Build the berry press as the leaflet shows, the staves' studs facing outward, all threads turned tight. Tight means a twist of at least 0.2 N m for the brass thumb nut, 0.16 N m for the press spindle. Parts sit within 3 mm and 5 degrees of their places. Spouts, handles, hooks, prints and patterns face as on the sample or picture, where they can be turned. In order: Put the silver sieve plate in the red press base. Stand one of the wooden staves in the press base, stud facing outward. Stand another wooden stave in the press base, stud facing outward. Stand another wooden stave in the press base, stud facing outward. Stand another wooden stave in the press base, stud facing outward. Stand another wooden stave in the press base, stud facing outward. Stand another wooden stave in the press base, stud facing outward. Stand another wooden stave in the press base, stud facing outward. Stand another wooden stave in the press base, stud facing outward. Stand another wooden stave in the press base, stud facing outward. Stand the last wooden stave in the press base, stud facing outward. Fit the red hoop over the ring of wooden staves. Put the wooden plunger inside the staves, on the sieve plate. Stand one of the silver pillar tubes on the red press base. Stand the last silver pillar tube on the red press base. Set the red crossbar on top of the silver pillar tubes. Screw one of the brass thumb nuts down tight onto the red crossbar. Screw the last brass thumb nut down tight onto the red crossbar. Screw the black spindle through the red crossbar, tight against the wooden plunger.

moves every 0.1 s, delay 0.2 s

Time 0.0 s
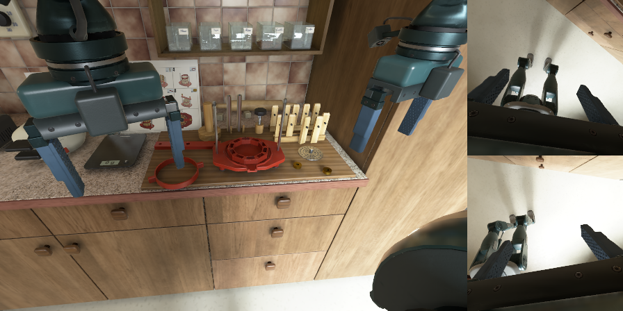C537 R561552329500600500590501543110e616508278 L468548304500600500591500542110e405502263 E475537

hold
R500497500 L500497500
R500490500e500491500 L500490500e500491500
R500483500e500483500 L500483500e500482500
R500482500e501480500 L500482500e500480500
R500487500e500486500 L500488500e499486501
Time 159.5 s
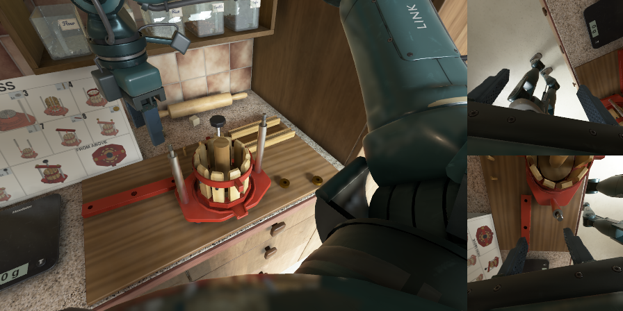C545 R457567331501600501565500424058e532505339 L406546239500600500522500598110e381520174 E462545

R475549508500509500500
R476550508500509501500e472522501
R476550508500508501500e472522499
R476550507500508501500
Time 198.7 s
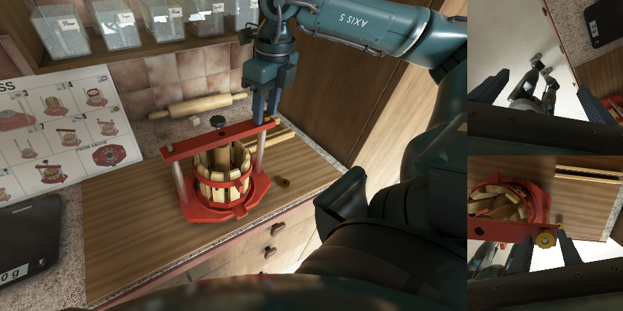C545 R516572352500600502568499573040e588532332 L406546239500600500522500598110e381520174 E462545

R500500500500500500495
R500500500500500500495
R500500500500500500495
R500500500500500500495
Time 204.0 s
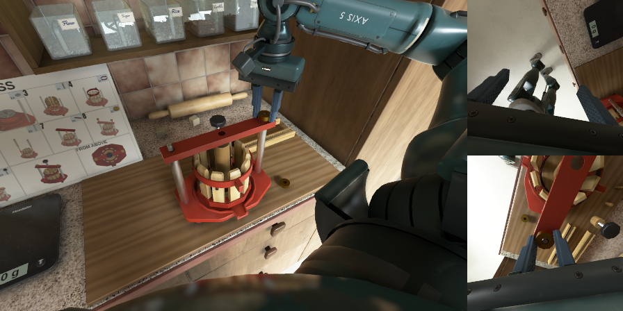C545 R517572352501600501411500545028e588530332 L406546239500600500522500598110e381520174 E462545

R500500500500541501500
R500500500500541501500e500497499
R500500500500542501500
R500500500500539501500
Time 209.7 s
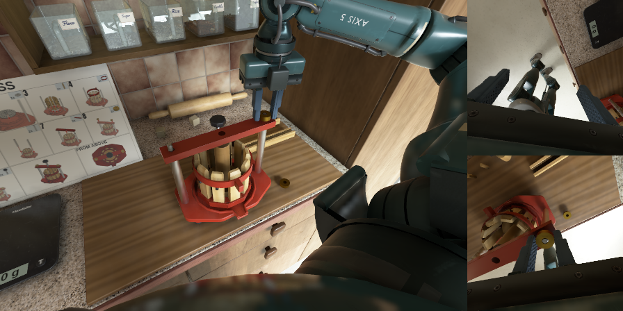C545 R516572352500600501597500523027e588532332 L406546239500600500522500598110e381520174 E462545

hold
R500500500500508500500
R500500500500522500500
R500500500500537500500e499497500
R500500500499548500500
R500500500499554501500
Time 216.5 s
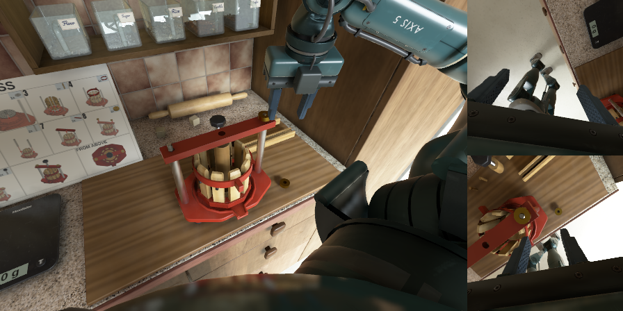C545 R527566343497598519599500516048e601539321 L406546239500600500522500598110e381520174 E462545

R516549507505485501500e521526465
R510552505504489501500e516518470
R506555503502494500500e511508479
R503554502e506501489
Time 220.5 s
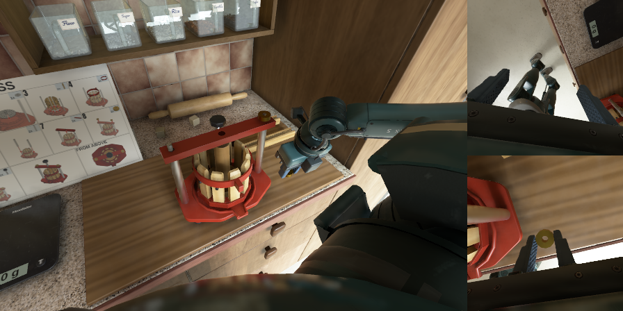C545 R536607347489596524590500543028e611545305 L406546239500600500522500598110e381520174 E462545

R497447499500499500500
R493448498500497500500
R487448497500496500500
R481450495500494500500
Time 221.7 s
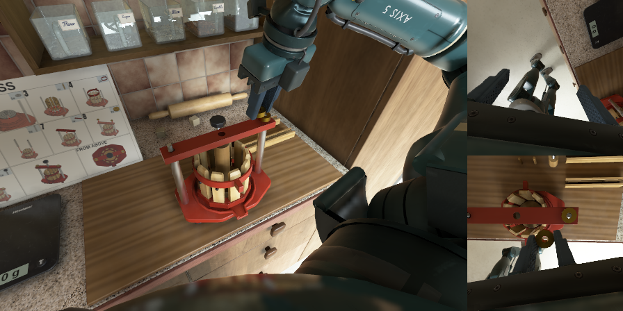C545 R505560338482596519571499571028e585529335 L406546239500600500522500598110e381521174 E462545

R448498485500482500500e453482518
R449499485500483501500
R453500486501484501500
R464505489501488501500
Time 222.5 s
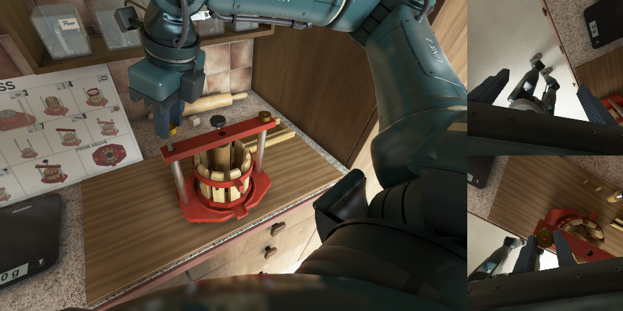C545 R470562327477597511537498593028e554520345 L406546239500600500522500598110e381520174 E462545

hold
R500505500
R500511500
R501513500500500501500
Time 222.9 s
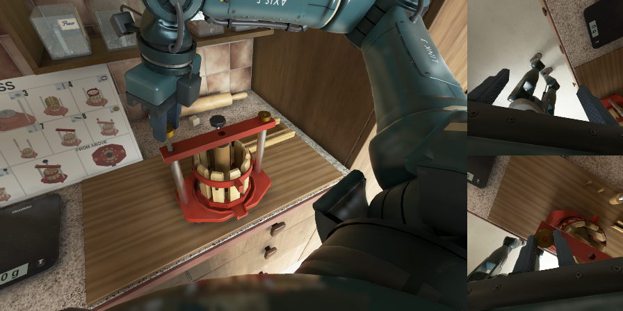C545 R470562327476597511537498593028e554521345 L406546239500600500522500598110e381520174 E462545

R501511500
R500509500
R500508500
R500508500
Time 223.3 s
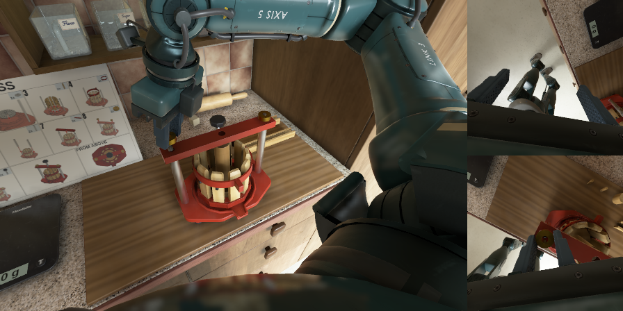C545 R470568327476596511537499593028e555523345 L406546239500600500522500598110e381520174 E462545

R501509500
R501505500
hold
hold
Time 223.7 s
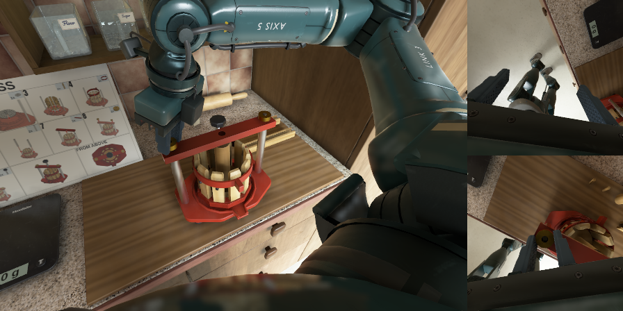C545 R470570327475596511537499593028e555525346 L406546239500600500522500598110e381520174 E462545

R501503499499500499512
hold
hold
hold
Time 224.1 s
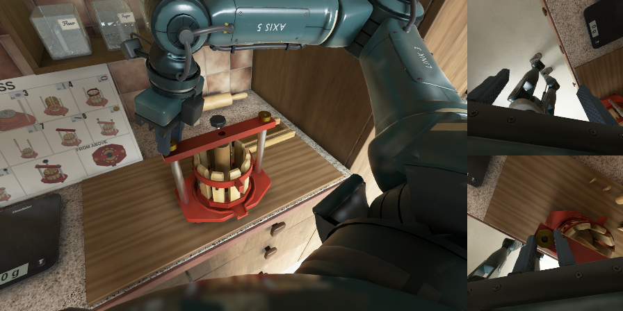C545 R470571327476596510537499593038e555525346 L406546239500600500522500598110e381520174 E462545

R500499500
R500499500499499496500
R500499501497499492500
R499500501495499488500
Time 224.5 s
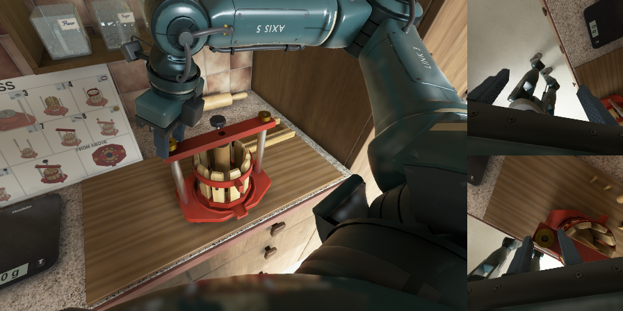C545 R470571327478597510536499593040e554524346 L406546239500600500522500598110e381520174 E462545

R499500500495499486500
R499500500496499487500e478492500
R499499500497496491500
R500500501499484495500
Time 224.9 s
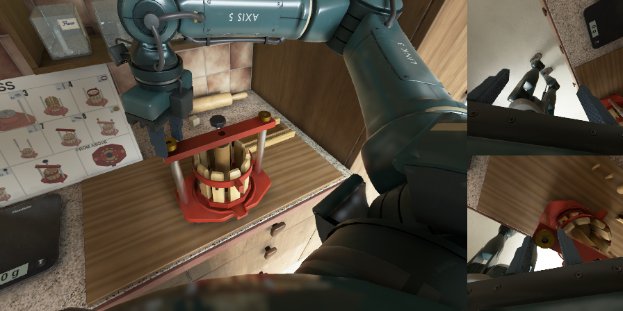C545 R470571327496600503535499594040e545522346 L406546239500600500522500598110e381520174 E462545

R501501501500471498500
R500500500500464499500
R500500500500465500500e500501500
R500500500500477500500
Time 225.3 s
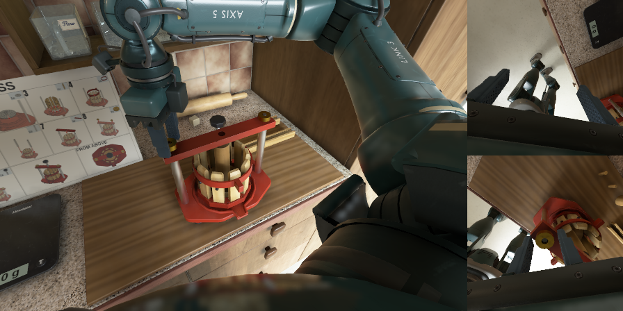C545 R470571327500600501500499600040e542523347 L406546239500600500522500598110e381520174 E462545

hold
hold
R500500500500500500495
hold
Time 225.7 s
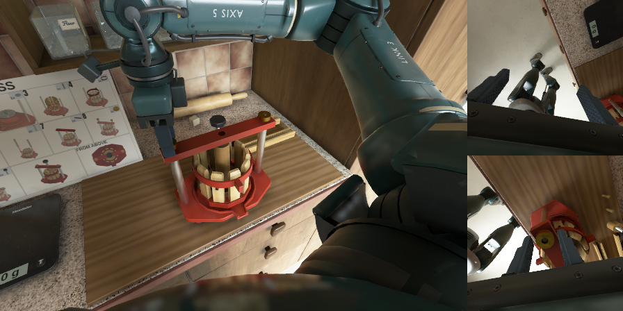C545 R470571327500600501480499598040e543523347 L406546239500600500522500598110e381520174 E462545

hold
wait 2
R500500500500501500495
hold
R500500500500500500495
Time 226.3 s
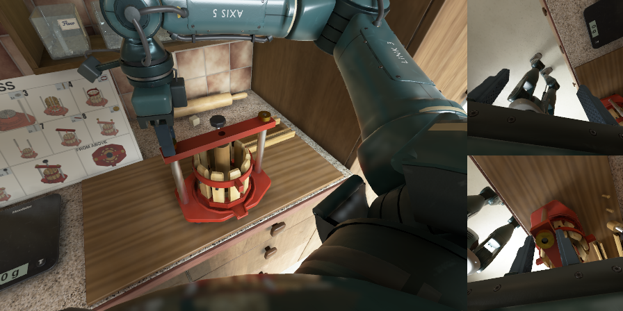C545 R470571327500600501480499598030e543523347 L406546239500600500522500598110e381520174 E462545

hold
hold
R500500500500502500500
R500500500500515500495
R500500500500530500500
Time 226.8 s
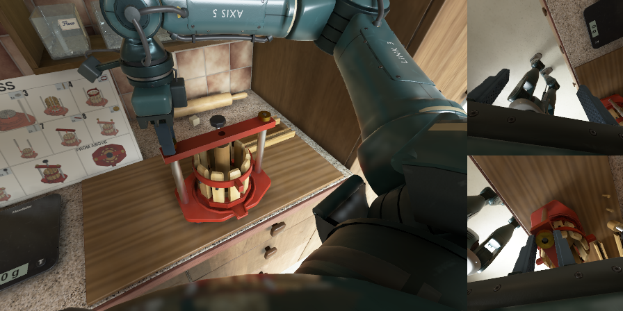C545 R470571327500600501480499598028e543523347 L406546239500600500522500598110e381520174 E462545

R499500500500543500500
R499500500500551501500
R499500500500555501500e502492498
R499500500499557501500
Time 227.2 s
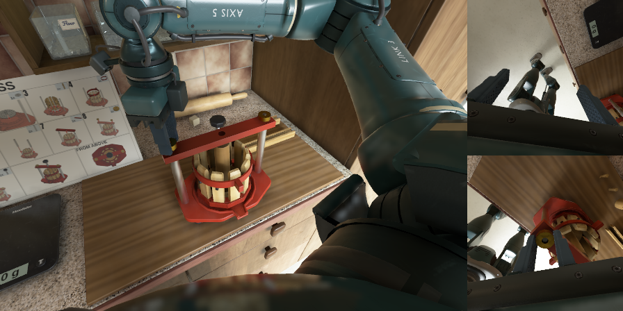C545 R470571327500600501527499596028e543522346 L406546239500600500522500598110e381520174 E462545

R499500500499557501500
R499500500499557501500e502493498
R499500500499556501500
R499500500499556501500
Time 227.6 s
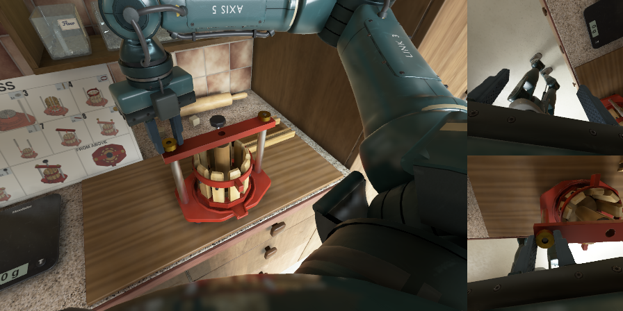C545 R470571327501600502589499546028e543518345 L406546239500600500522500598110e381520174 E462545

R499500500499556502500e503491497
R499500500499557502500
R500500500500557501500
R500500500500556501500
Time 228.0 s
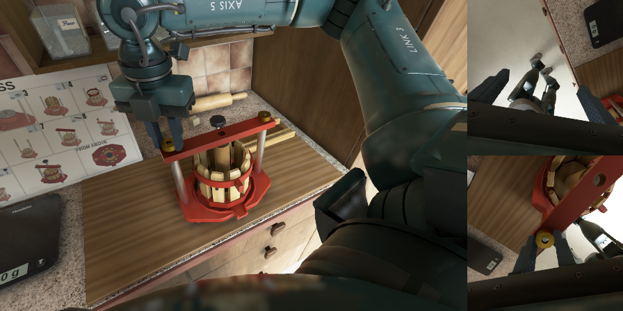C545 R470571327501600501594500467028e543515344 L406546239500600500522500598110e381520174 E462545

R500500500500556501500e502492497
R500500500500556501500
R500500500500557501500
R499500500500557501500e501490496
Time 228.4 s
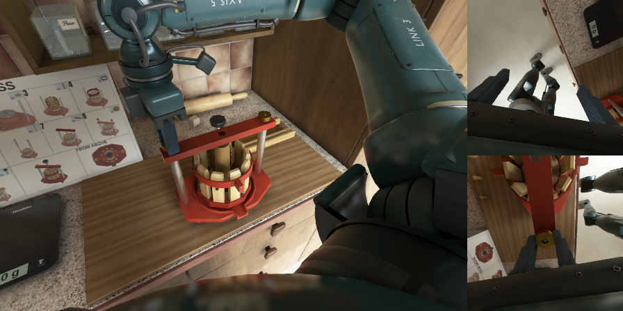C545 R470571327501600501541501409028e544512343 L406546239500600500522500598110e381520174 E462545

R499500500500557501500
R499500500499556501500
R499500500499556501500e501489495
R499500499499556501500
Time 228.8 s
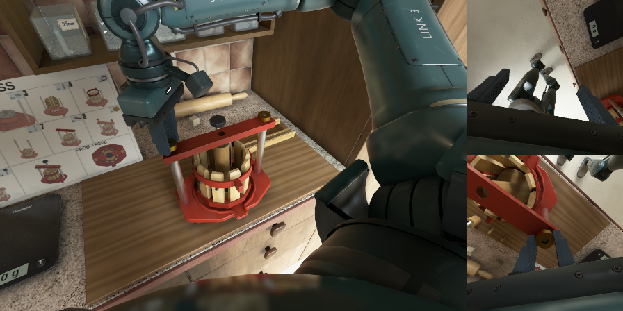C545 R470571327501600501461501408028e543508342 L406546239500600500522500598110e381520174 E462545

R499500499499557501500
R499500499499557501500
R499500499499557501500e500488493
R499500499499556502500
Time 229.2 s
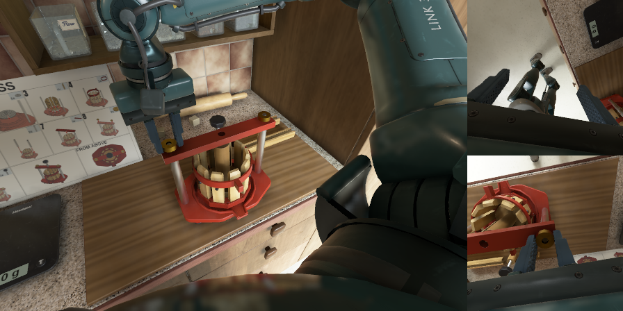C545 R470571327501600502406501466028e543504339 L406546239500600500522500598110e381520174 E462545

R498500499499556502500
R498500499499555502500e499487492
R498500499499548502500
R498500499499539502500
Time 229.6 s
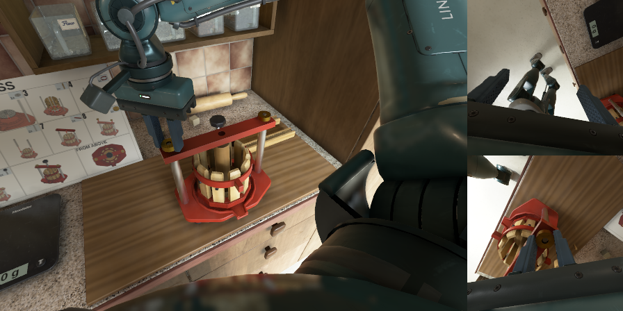C545 R470571328501600502411500545028e542498336 L406546239500600500522500598110e381520174 E462545

R498500499500523501500
R498500499500508501500
hold
hold
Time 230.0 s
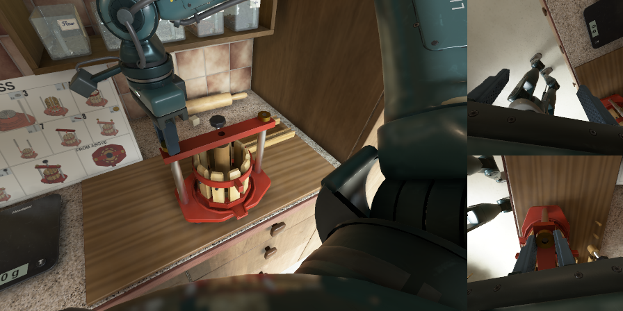C545 R470571327501600501440499580028e542496334 L406546239500600500522500598110e381520174 E462545

R498500499500499501512
hold
hold
hold
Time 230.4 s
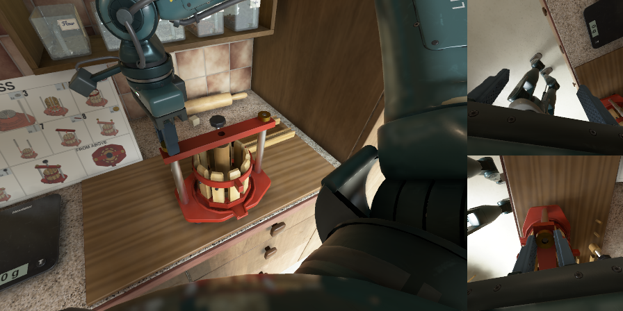C545 R470571327500600501440499580037e542496334 L406546239500600500522500598110e381520174 E462545

hold
R502500501500498500500
R502500501500490499500
R501500500500478499500
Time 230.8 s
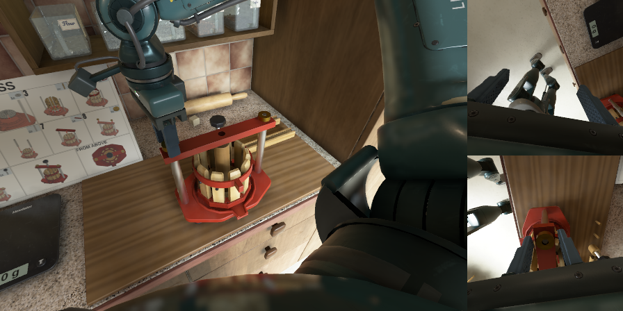C545 R470571327500600501439499579040e543496334 L406546239500600500522500598110e381520174 E462545

R500500500500464500500
R500500500501454500500
R501500500501448500500e501510506
R501500501501447499500
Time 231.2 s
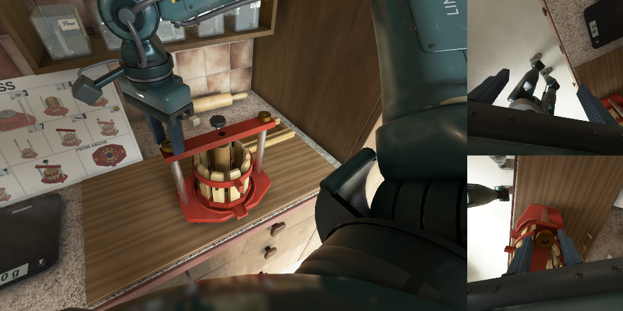C545 R470571327500600501410500543040e543500337 L406546239500600500522500598110e381520174 E462545

R500500500500446499500
R500500500500446499500
R500500500500446500500e501510505
R500500501500446500500
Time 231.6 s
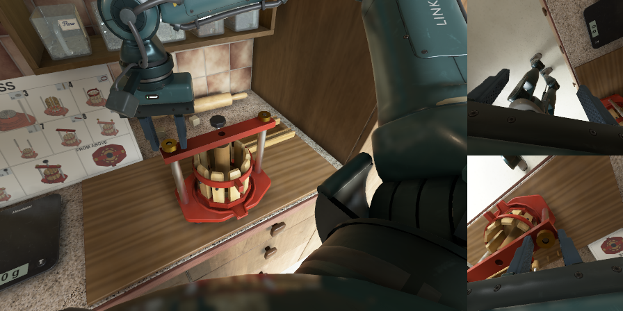C545 R470571327501600501405501467040e544504340 L406546239500600500522500598110e381520174 E462545

R500500500500446500500
R500500500500447500500
R500500500501447500500e500507503
R500500500501446500500
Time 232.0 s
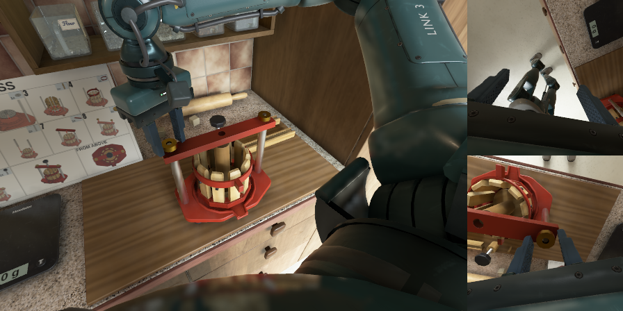C545 R470571328501600501456501410040e544509342 L406546239500600500522500598110e381520174 E462545

R500500500500446500500
R500501500500446499500
R500501500500446499500e499507503
R500500500500446500500
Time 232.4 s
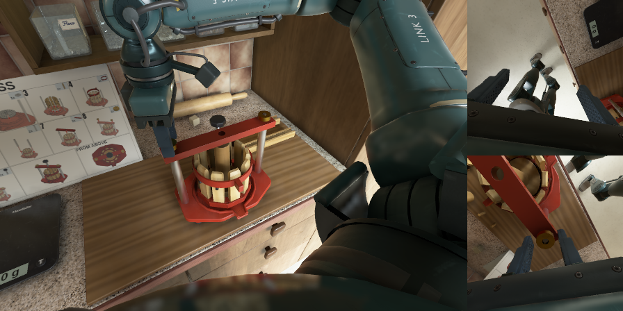C545 R470571327501600501532501405040e544513343 L406546239500600500522500598110e381520174 E462545

R500500500500446500500
R501500500501446500500e500506502
R501500500501446500500
R500499500500447500500
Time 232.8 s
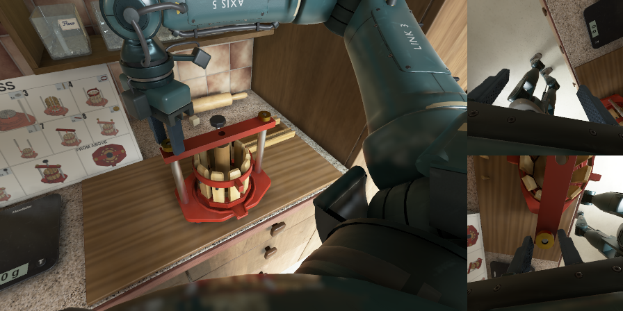C545 R470571327501600501589500455040e544516344 L406546239500600500522500598110e381520174 E462545

R500500500500446499500
R500501501500446499500e499506502
R500501500500446499500
R500500500500447500500
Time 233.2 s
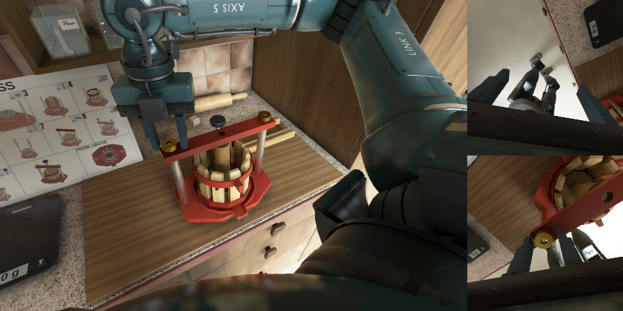C545 R470571327501600501595499531040e544519345 L406546239500600500522500598110e381520174 E462545

R500500500500446500500e500507502
R500500500501446500500
R500500500501450499500
R500500500500457499500e498504501
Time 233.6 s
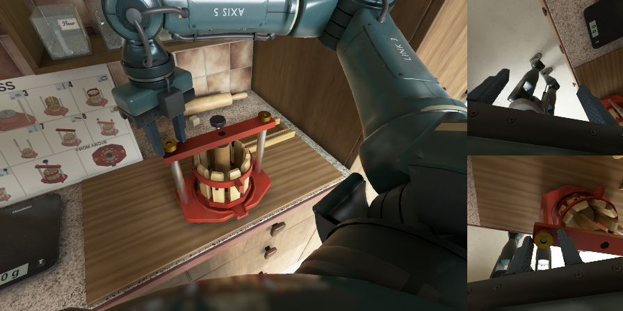C545 R470571327500600501546499589040e543522346 L406546239500600500522500598110e381520174 E462545

R500500500500471500500
R500500500500486500500
hold
hold
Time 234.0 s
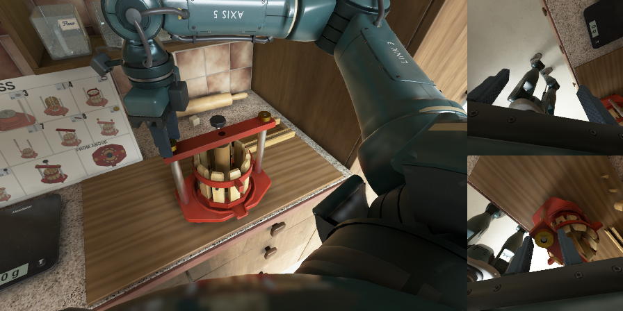C545 R470571328501600501504499600040e543523347 L406546239500600500522500598110e381520174 E462545

R500500500500501500495
hold
R500500500500500500495
hold
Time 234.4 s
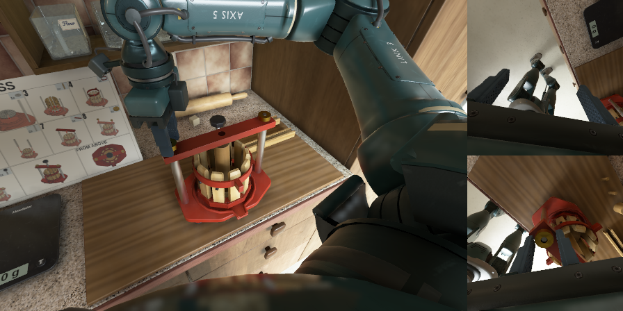C545 R470571327501600501504499600035e543523347 L406546239500600500522500598110e381520174 E462545

R500500501500500500495
hold
hold
hold
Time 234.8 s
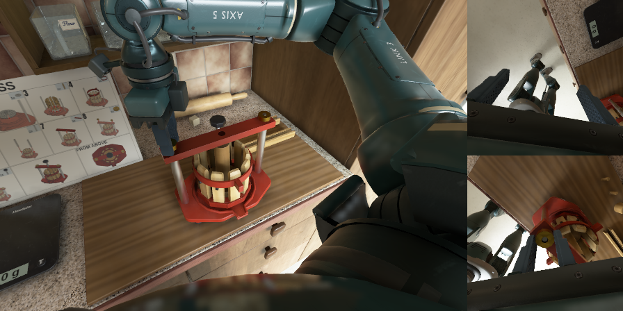C545 R470571327501600501504499600028e543523347 L406546239500600500522500598110e381520174 E462545

R500500501500508500495
R500500501500522500500
R500500501500537500500
R500500501500549500500e502492498
R500500502500555501500
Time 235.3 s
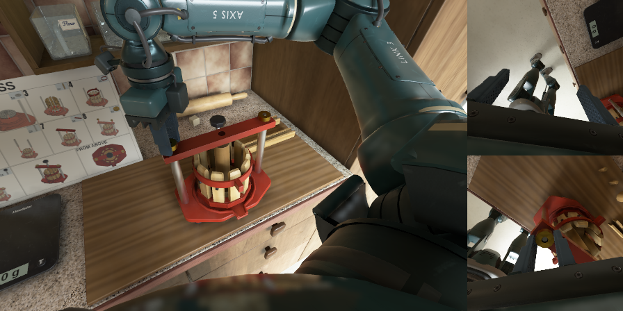C545 R470571327501600501531499595028e543523347 L406546239500600500522500598110e381520174 E462545

R500500502500557501500
R500500502500557501500e502492498
R500500502500557501500
R501500503500558501500
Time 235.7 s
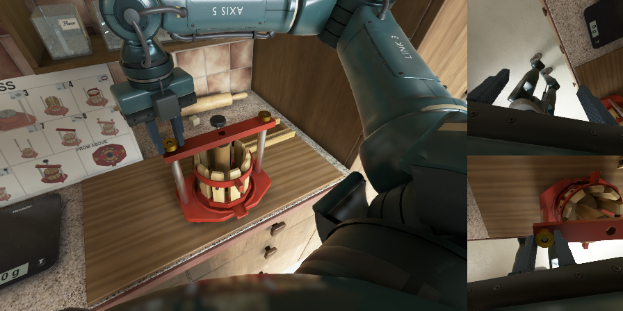C545 R470571327501600501590499544028e543519346 L406546239500600500522500598110e381520174 E462545

R501500503500558501500e503492497
R501500503500558501500
R501500503501558501500
R502500503501557501500
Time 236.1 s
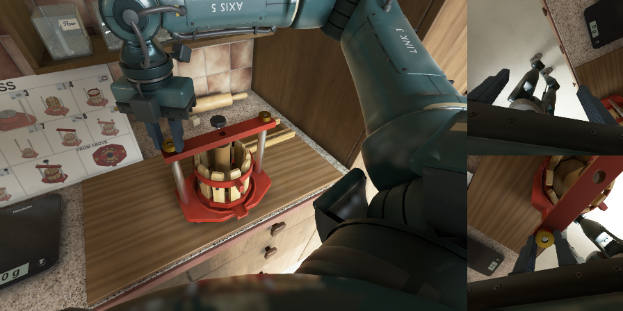C545 R470571327501600500594499465028e543516345 L406546239500600500522500598110e381520175 E462545

R502500502501557500500e504490497
R502500502500558500500
R503500502500558500500
R503500501500557500500e502489495
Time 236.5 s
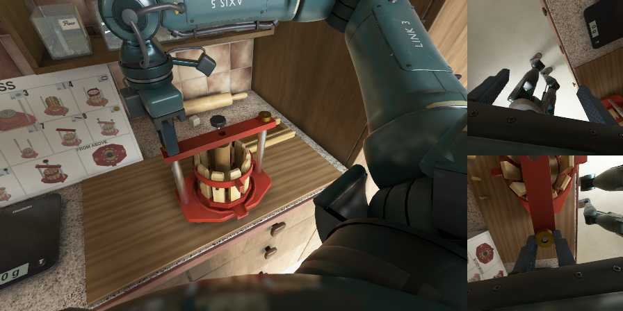C545 R470571327500600501538500407028e544513344 L406546239500600500522500598110e381520174 E462545

R503500501500557500500
R503500501500557500500
R503500500500557499500
R503500500499557499500e499487494
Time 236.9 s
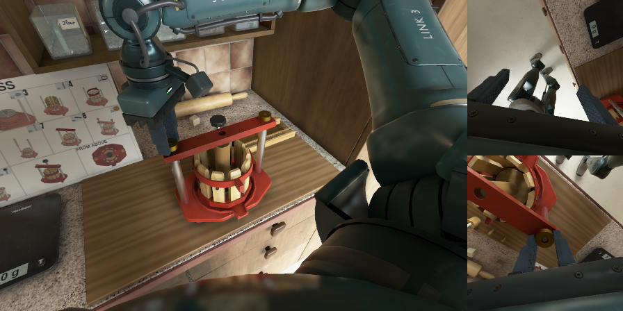C545 R470571328500600501459501409028e544509342 L406546239500600500522500598110e381520174 E462545

R502500499499558500500
R502500499499557500500
R502500499499557500500
R501500499499557501500
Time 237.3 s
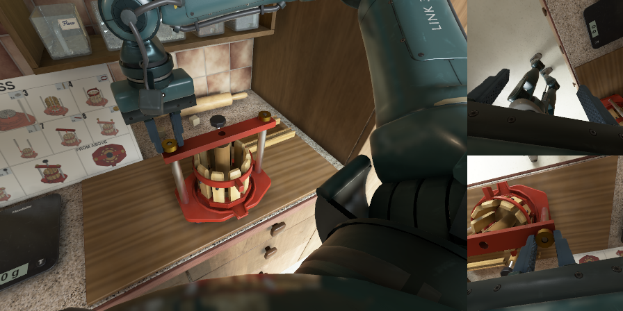C545 R470571328501600502405501468028e544504339 L406546239500600500522500598110e381520174 E462545

R501500498499557501500e499486492
R500500498499557501500
R500499498499557501500
R499499498499553501500
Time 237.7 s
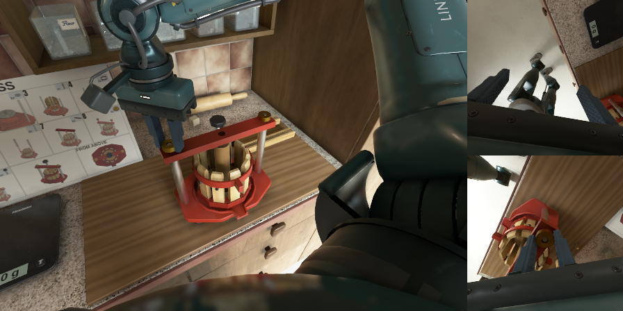C545 R470572328501600502412500547028e543499336 L406546239500600500522500598110e381520174 E462545

R499499499500545501500
R499499499500531501500
R499499499500515501500
hold
